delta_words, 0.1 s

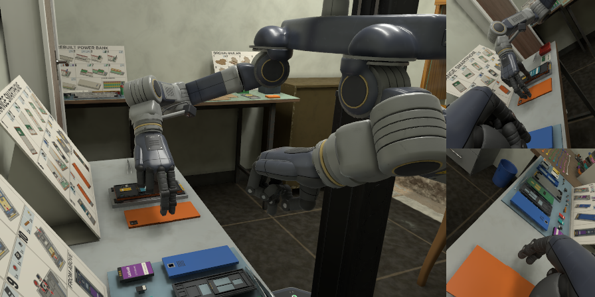R -121 338 708, -2 100 0, 38 1 -92, 89, tips 15 -5 124, 24 99 125, 6 99 125, -10 40 66, -21 39 60. L 82 246 489, -22 94 26, 62 34 -70, 0, tips 21 -44 81, 17 -48 125, 6 -44 75, -10 -40 66, -22 -39 60. Base. Camera 380, 1 30 95, 100 -3 0

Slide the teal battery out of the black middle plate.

R right 0 close 3t500498500i498502500m499485498r500500500l500500500 L right 0t500500500i500499500m500500500r500501500l500501500 B500500500
